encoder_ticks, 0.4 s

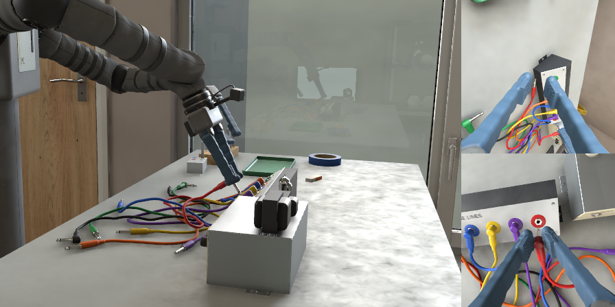R joints 101 57 -121 102 -135 67 58, 616 -380 116, 43 -15 -89, -33 -94 -1, 12. L joints 57 36 -65 97 -140 57 87, 660 46 138, 53 -53 -66, 47 -47 75, 19. Camera 477 -1558 388, 11 98 -18, 99 -11 2
3200,2692,670,3208,510,2815,2703,12,2698,2453,1306,3153,459,2697,3034,19

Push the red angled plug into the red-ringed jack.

3190,2682,671,3191,511,2815,2707,0,2698,2453,1306,3153,461,2696,3034,19
